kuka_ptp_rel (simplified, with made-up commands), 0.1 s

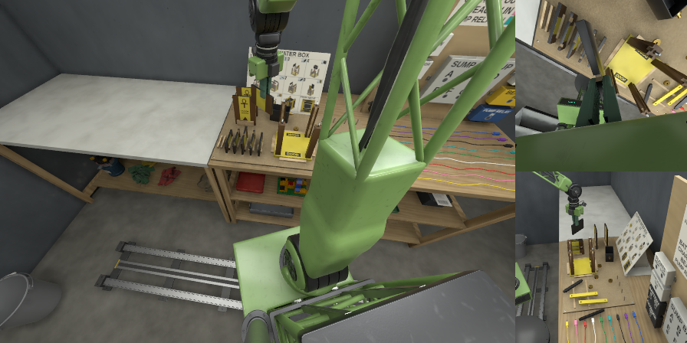R joints 0 8 122 0 50 -26, 585 2 247, 1 0 -100, 44 -90 0, 8. Torso joints 546. Camera 11 177 599, 57 -15 -81, -25 -97 0

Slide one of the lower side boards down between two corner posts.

PTP_REL {A1 1.14, A2 -0.44, A3 -0.29, A4 0.20, A5 1.10, A6 5.85}
GRIP(0.4)
